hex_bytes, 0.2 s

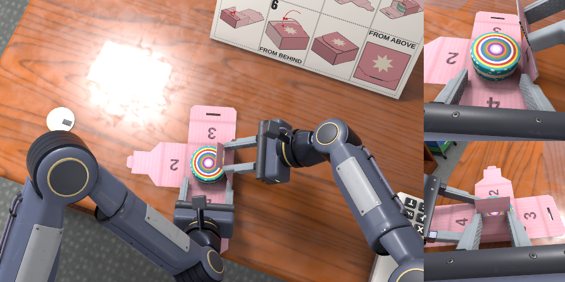R 36 1216 374, -80 59 7, 8 0 100, 36. L -9 1278 333, 6 57 82, 100 0 -7, 75. Base. Camera 1294, 0 95 32, 100 0 0

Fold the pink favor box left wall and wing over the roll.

7EF803867800800800ACB80080080080080080051A800800800
